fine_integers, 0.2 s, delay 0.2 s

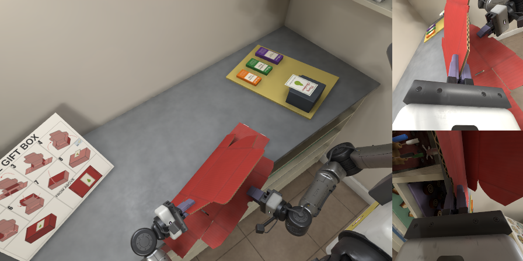R 336 133 10, 95 25 -17, 16 5 99, 3. L 400 346 115, 8 -98 -15, -77 3 -63, 2. Base. Camera 170 409 880, 49 -26 -83, -57 -82 -8
33636,13338,1009,11786,15379,12950,265,40049,34630,11478,9536,-18323,16337,246,0,0,0

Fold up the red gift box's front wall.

34218,13481,2534,13802,17921,10616,37,42459,35466,13188,11569,-15065,16778,0,-9,-1,-1
